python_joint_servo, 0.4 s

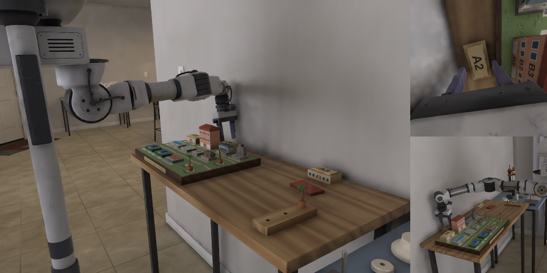R joints -1 93 -101 48 93 -91 133, 864 253 874, 2 -17 -98, -99 -11 0, 58. Torso joints 632. Base. Camera 97 -851 1178, 49 84 -21, 86 -51 -5
arm.servo_j([-0.024, 1.628, -1.764, 0.846, 1.616, -1.586, 2.319])
arm.gripper.move(0.058)
torso.move(0.632)
base.move(0.000, 0.000, 0.000)

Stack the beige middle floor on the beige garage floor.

arm.servo_j([-0.028, 1.586, -1.769, 0.838, 1.589, -1.555, 2.322])
